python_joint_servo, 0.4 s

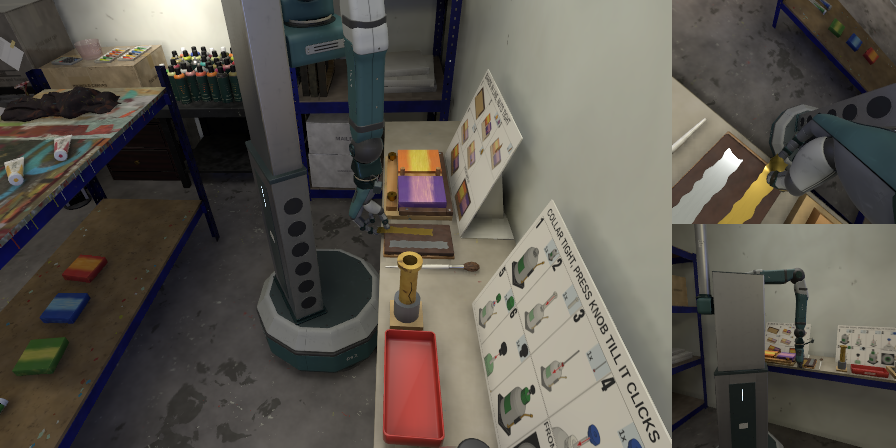R joints 94 75 107 -1 118, 55 -396 24, 51 -32 -80, -68 43 -60, 9, tips 15 30 125, 15 64 126, 6 44 74. Torso joints 898. Base. Camera -360 -1125 735, 29 72 -64, 91 -42 -6
arm.servo_j([1.641, 1.306, 1.860, -0.025, 2.062])
arm.gripper.move(0.009)
arm.move_thumb(0.015, 0.030, 0.125)
arm.move_index(0.015, 0.064, 0.126)
arm.move_middle(0.006, 0.044, 0.074)
torso.move(0.898)
base.move(0.000, 0.000, 0.000)

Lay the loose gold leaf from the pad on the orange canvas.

arm.servo_j([1.640, 1.299, 1.867, -0.025, 2.062])
arm.gripper.move(0.002)
arm.move_thumb(0.015, 0.035, 0.124)
arm.move_index(0.015, 0.058, 0.126)
arm.move_middle(0.006, 0.043, 0.074)
